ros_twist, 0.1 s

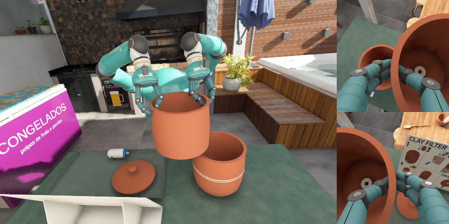R 646 -173 401, 53 4 -85, 8 -100 1, 2, tips 0 -9 146, 12 10 146, -12 9 147. L 628 25 396, 54 4 -84, 8 -100 1, 2, tips 0 11 145, 12 -8 146, -12 -9 146. Base. Camera 1155 -195 639, -89 14 -44, 19 98 -8

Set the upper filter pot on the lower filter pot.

right_twist: {linear: {x: 0.000, y: 0.000, z: 0.000}, angular: {x: 0.00, y: 0.00, z: 0.00}}
right_gripper: {position: 0.000}
right_thumb: {thumb_x: 0.000, thumb_y: 0.000, thumb_z: 0.000}
right_index: {index_x: 0.000, index_y: 0.000, index_z: 0.000}
right_middle: {middle_x: 0.000, middle_y: 0.000, middle_z: 0.000}
left_twist: {linear: {x: 0.000, y: 0.000, z: 0.000}, angular: {x: 0.00, y: 0.00, z: 0.00}}
left_gripper: {position: 0.000}
left_thumb: {thumb_x: 0.000, thumb_y: 0.000, thumb_z: 0.000}
left_index: {index_x: 0.000, index_y: 0.000, index_z: 0.000}
left_middle: {middle_x: 0.000, middle_y: 0.000, middle_z: 0.000}
cmd_vel: {linear: {x: 0.000, y: 0.000}, angular: {z: 0.00}}
